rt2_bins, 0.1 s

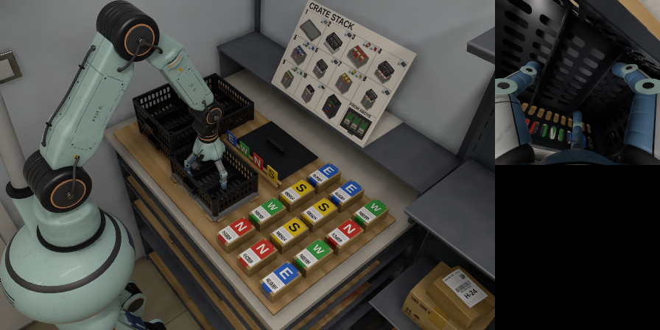R 407 14 56, -1 1 -100, -1 100 1, 116, tips 0 -68 146, 56 32 146, -56 32 147. Base. Camera -105 -831 1091, 43 55 -71, 79 -62 0

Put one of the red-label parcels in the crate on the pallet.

0 128 128 132 128 128 128 55 128 128 128 127 128 128 128 128 128 128 128 128
